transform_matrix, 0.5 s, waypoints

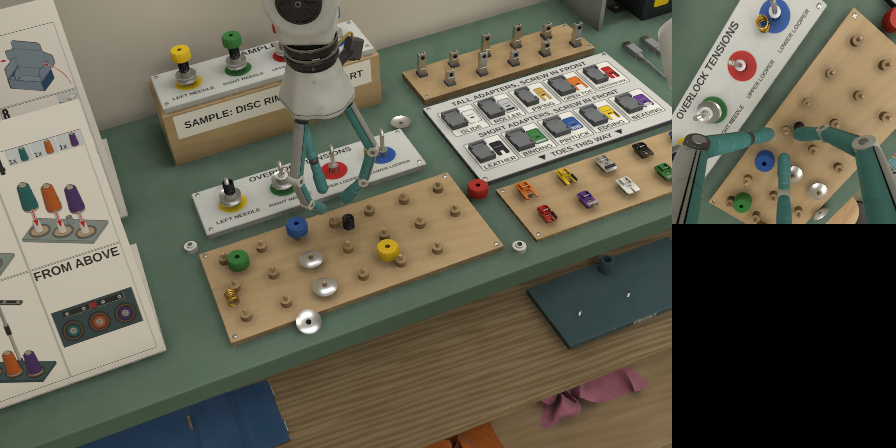R 270 -629 52, 0 0 -100, -25 97 -1, 26, tips 0 -20 200, 16 10 200, -17 10 200. Base. Camera 368 112 732, -10 -71 -70, -97 22 -9
matrix: -0.968 -0.252 0.002 0.270 -0.252 0.968 -0.005 -0.629 -0.001 -0.005 -1.000 0.052; gripper: 0.026; thumb: 0.000 -0.020 0.200; index: 0.016 0.010 0.200; middle: -0.017 0.010 0.200
base: 0.000 0.000 0.000

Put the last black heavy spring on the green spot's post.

matrix: -0.999 -0.051 0.001 0.251 -0.051 0.999 -0.004 -0.618 -0.001 -0.004 -1.000 0.039; index: 0.016 0.009 0.200
